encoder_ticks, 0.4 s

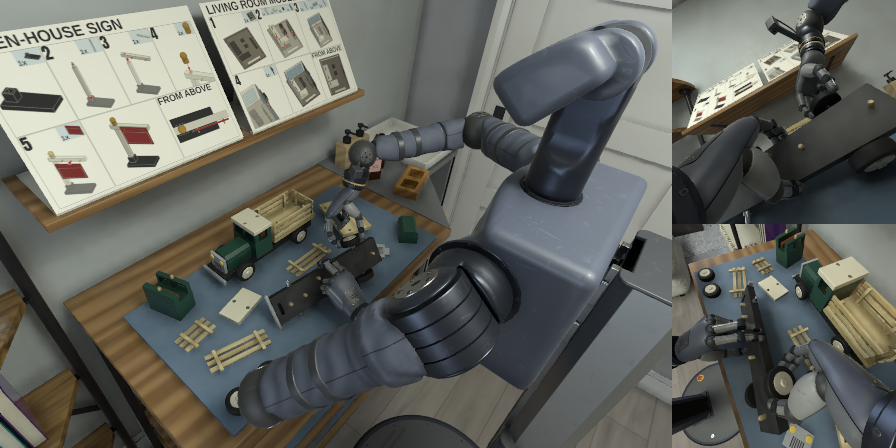R joints 75 42 -90 98 96 -63 20, 453 -97 127, -57 6 -82, 66 63 -41, 47, tips 16 16 125, 24 78 125, 6 78 125, -10 42 56, -22 42 51. L joints 39 26 -110 107 -65 -92 113, 426 7 73, 82 -21 -53, -54 2 -84, 65, tips 15 -7 124, 24 -87 125, 7 -87 125, -10 -43 56, -22 -42 51. Torso joints 797. Base. Camera -21 541 820, 49 -60 -63, -75 -66 5
2906,2529,1022,3165,3145,1331,2281,47,16,16,125,24,78,125,6,78,125,-10,42,56,-22,42,51,2489,2342,800,3270,1310,1004,3332,65,15,-7,124,24,-87,125,7,-87,125,-10,-43,56,-22,-42,51,797,0,0,2048

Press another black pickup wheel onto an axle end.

2900,2533,1004,3175,3136,1352,2285,32,21,63,107,21,53,119,5,54,117,-11,42,56,-22,42,51,2488,2340,801,3266,1310,1003,3337,50,22,-57,110,21,-61,121,6,-61,119,-10,-42,56,-22,-42,51,797,0,0,2048
